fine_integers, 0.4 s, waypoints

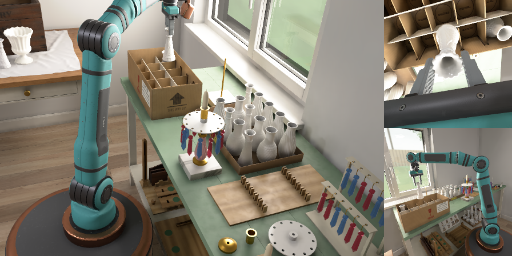R 609 375 329, 0 -1 -100, 19 98 0, 42. Base. Camera -269 -1169 962, 47 69 -55, 85 -53 6
60905,37533,32938,2957,31238,-76,4175,0,0,0

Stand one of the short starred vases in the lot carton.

53851,54096,32574,2962,31270,5,3189,-1,1,1
